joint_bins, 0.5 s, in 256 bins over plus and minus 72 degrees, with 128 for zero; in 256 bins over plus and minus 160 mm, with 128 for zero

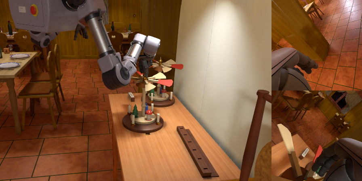R joints -8 28 127 49 -74 -37, 423 -268 1140, 19 0 -98, 58 81 12, 39, tips 15 19 124, 23 73 125, 5 73 125, -11 40 63, -27 39 56. L joints 29 27 96 27 -88 3, 593 425 1248, 0 0 -100, -100 0 0, 96, tips 15 12 123, 26 -105 124, 5 -106 125, -16 -106 122, -40 -102 103. Torso joints 797. Base. Camera -697 -978 1526, 77 53 -35, 57 -82 3

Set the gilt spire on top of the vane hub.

135 144 141 137 123 148 103 128 128 129 128 127 128 128 128 128 128 128 129 128 128 129 128 128 128 128 128 128 255 128 128 128 128 128 128 128 128 128 128 128 128 128 128 128 128 128 128 128
